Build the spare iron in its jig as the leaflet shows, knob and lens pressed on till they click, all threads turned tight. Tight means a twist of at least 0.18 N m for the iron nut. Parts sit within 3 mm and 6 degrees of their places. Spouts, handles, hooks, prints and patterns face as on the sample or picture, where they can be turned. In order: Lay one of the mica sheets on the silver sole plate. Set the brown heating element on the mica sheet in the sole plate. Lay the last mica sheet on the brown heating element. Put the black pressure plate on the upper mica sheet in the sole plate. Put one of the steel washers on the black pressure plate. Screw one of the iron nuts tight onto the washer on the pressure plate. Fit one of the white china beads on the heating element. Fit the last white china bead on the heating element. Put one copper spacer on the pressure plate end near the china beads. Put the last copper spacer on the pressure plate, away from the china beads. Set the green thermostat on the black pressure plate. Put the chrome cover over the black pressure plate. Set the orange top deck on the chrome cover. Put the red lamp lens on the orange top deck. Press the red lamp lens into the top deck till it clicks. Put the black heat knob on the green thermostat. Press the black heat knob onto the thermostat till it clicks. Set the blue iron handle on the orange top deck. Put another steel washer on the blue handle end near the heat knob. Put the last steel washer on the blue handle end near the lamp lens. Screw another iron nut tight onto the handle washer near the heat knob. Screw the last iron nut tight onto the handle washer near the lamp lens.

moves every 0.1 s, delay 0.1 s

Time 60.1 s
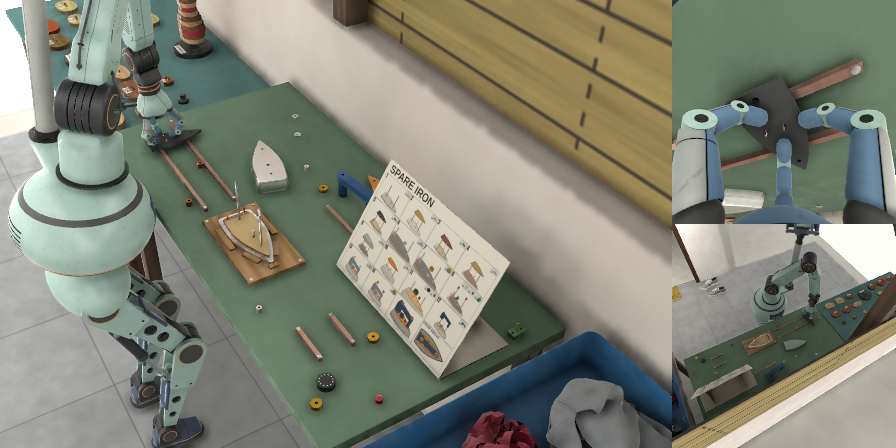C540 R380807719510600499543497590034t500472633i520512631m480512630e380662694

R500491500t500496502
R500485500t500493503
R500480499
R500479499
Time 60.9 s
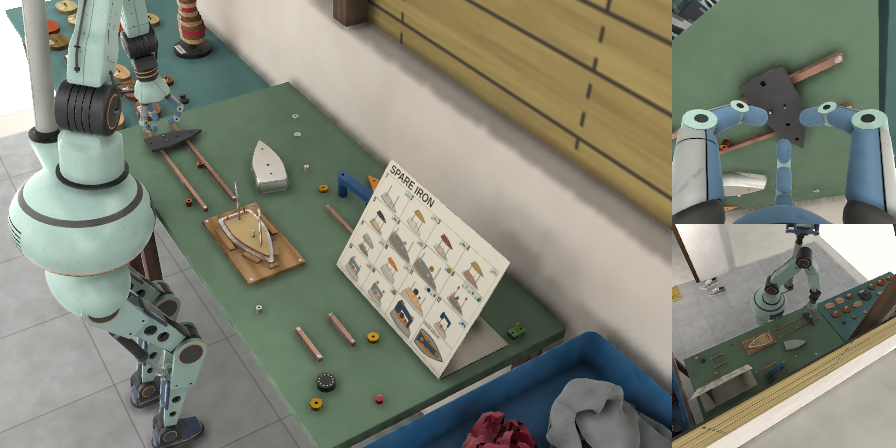C540 R380796719510600499543497590039t500472633i524514632m476514632e378655685

hold
Rt500511503i490494504m498502506
Rm487508506
Ri490494503m486508506
Rt500503502i490494502m485509505
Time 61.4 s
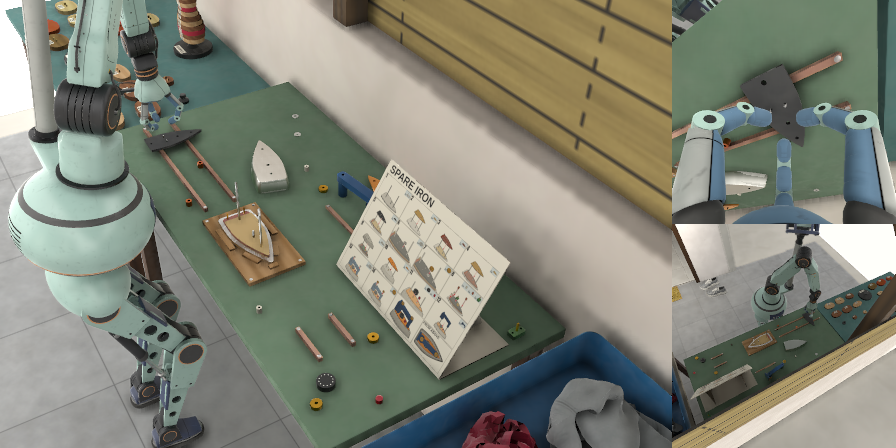C540 R380796719510600499543497590033t500479635i518511636m473516637e378655684

Rt500500502i493496503m489506504
Ri496498504m491505504
Rt500499501i501500505m492505503
Rt500499501i504502506m492505503
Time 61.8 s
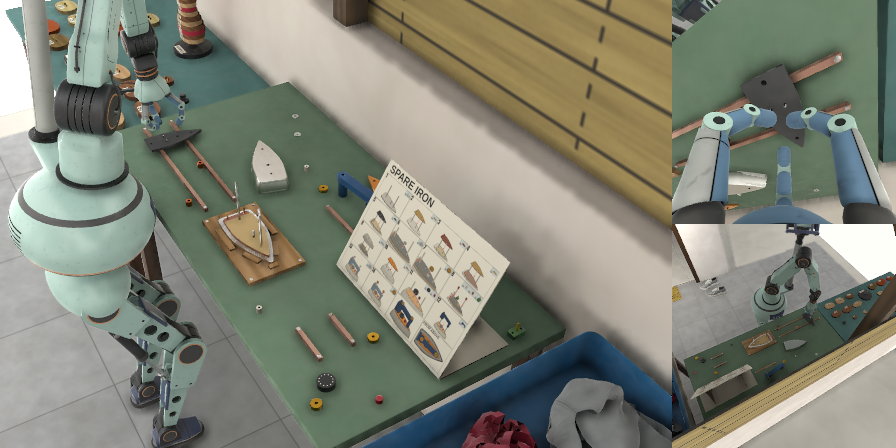C540 R380796719510600499543497590037t500482637i510506640m457525642e378655684

Rt500499501i505503505m492505502
Rt500496504m492504502
Rt500491508i502501502m492504502
Rt500491507m492504501
